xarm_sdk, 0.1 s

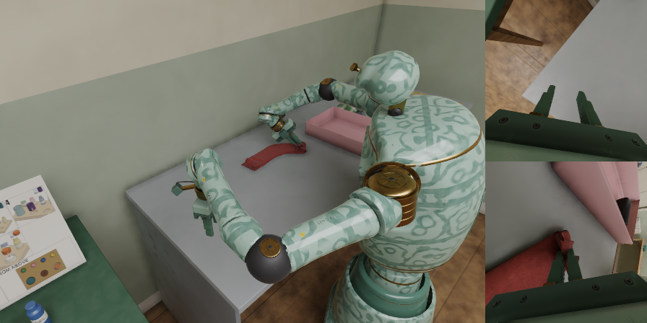R 462 -405 29, -69 -19 -70, -68 -18 71, 8. L 536 305 140, -1 0 -100, 7 -100 0, 42. Base. Camera 181 856 789, 34 -76 -56, -92 -38 -5
right.set_servo_cartesian([462.1, -405.0, 28.6, 134.6, -0.3, -75.0])
right.set_gripper_position(60)
left.set_servo_cartesian([536.2, 305.0, 139.6, 179.8, 0.3, 4.0])
left.set_gripper_position(328)
base.move(0.0, 0.0, 0.0)

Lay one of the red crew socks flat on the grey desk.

right.set_servo_cartesian([460.2, -406.7, 31.1, 135.0, -0.1, -75.0])
right.set_gripper_position(168)
left.set_servo_cartesian([536.2, 305.0, 139.6, 179.9, 0.3, 4.1])
base.move(0.0, 0.1, 0.0)
